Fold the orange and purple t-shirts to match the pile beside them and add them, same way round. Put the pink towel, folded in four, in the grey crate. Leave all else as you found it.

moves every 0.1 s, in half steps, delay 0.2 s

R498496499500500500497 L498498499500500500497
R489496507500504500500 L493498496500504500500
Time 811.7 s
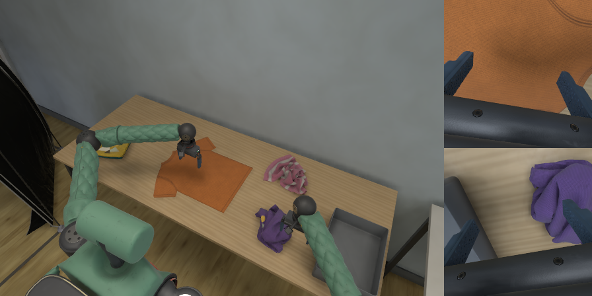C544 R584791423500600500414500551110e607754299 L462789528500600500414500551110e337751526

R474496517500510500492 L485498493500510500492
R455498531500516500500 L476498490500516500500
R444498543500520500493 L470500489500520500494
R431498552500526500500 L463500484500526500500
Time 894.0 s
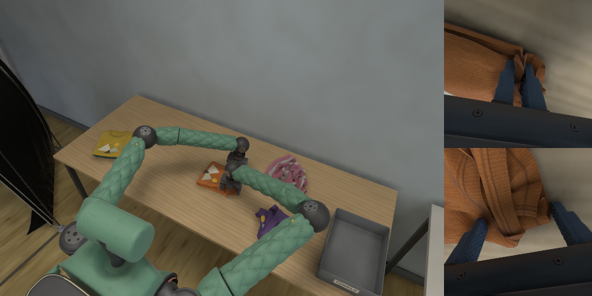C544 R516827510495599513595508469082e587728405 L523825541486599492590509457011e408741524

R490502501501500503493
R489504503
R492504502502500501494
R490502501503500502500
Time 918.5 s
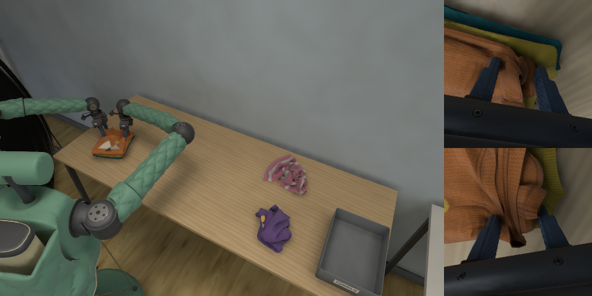C544 R352815613486599498497502600054e456742532 L319815615514599495504504600050e210726548

R501496505 L501498505e517510510
R501498505 L500498504
hold
L501496498
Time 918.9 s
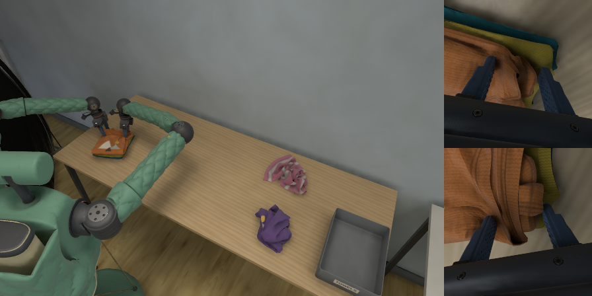C544 R352815614486599497497502600060e455741533 L319815617514599495504504600056e211726548

R501488498 L501486498
R501476498 L501476498
R499464497 L501464498
R499456497 L499456497
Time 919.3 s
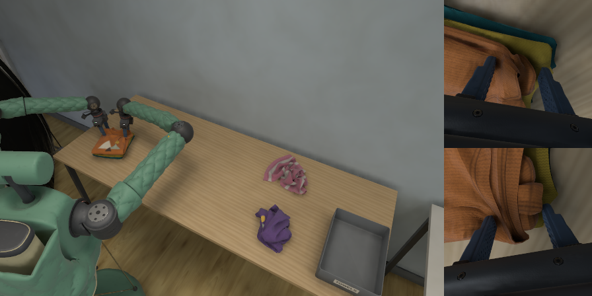C544 R352814615486599497497502600060e454741533 L319814617514599495504504600056e212725548

R504448498 L497450498e509488501
R507444497 L495446497e510484499
R508450498 L494450499
R508460498 L492460498
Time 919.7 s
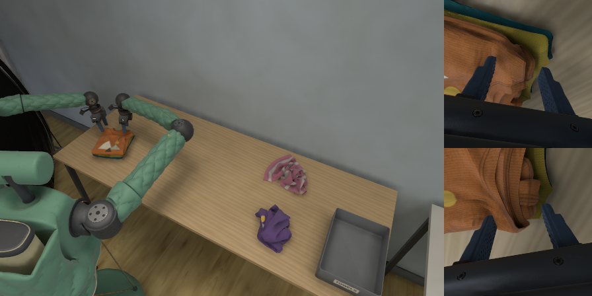C544 R352805615486599498497502600060e455737532 L318805617514599495504504600056e211722547

R507468500 L491466499
R505476499 L494474499
R504484498 L497486498
hold
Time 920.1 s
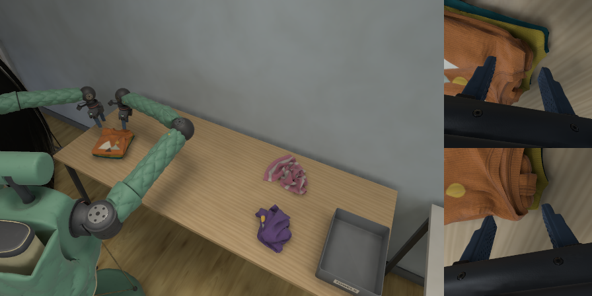C544 R354798615486599498497502600060e456734531 L317797617514599495504504600056e209718545

hold
hold
R496504495502500501488 L505502496501500498489
R492508493502502504469 L510508492502500497472
R490514494503504507500 L513514489503500495500
